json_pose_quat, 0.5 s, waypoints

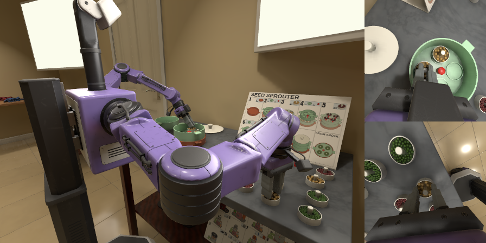R 376 -512 37, 0 0 -100, -98 21 0, 32. L 538 44 85, 24 -52 -82, -91 -41 0, 11. Base. Camera -106 -715 396, 58 76 -28, 79 -61 -4
{"right": {"position": [0.376, -0.512, 0.037], "rotation": [0.002, 0.630, -0.777, 0.000], "gripper": 0.032}, "left": {"position": [0.538, 0.044, 0.085], "rotation": [0.163, 0.801, -0.518, 0.253], "gripper": 0.011}, "base": [0.000, 0.000, 0.000]}

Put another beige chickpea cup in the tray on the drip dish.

{"right": {"rotation": [0.001, 0.630, -0.777, 0.001], "gripper": 0.000}, "left": {"position": [0.538, 0.044, 0.083], "gripper": 0.026}, "base": [0.000, 0.000, -0.001]}
